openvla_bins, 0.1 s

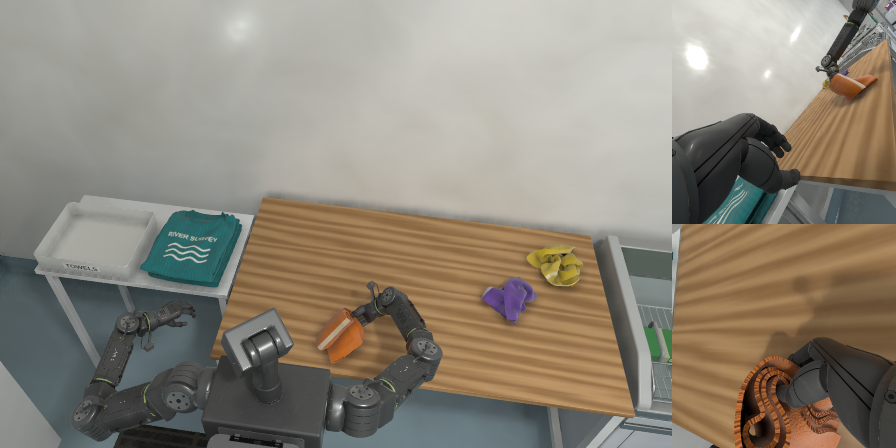R 34 329 1901, -89 46 -2, 5 14 99, 6, tips 14 29 105, 19 48 106, 7 46 107, -10 41 102, -23 40 91. L -479 309 1801, 44 34 83, -68 73 7, 24, tips 12 -21 104, 18 -58 105, 3 -58 105, -11 -58 102, -23 -60 92. Base. Camera 1651, 3 -69 -72

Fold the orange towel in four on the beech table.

128 128 129 121 127 129 0 128 128 128 128 128 128 128 128 128 128 128 128 128 128 128 128 128 128 128 128 128 77 128 128 128 128 128 128 128 128 128 128 128 128 128 128 128 128 128 128
